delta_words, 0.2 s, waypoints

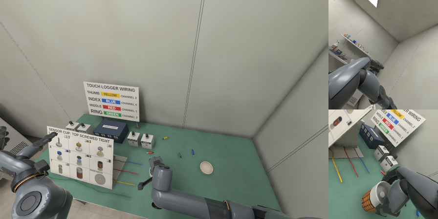R -52 679 276, 0 100 1, -28 -1 96, 57, tips 11 8 123, 27 81 124, 6 83 124, -14 43 57. L -433 309 240, -25 3 97, 90 38 22, 96, tips 17 13 122, 29 -106 123, 6 -107 125, -18 -107 121. Base. Camera 778, 0 65 76, 100 0 0

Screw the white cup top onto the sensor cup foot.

R away 1 tipaway 0 close 2t500499500i500501500m500500500r500500500 L right 0 B500500500
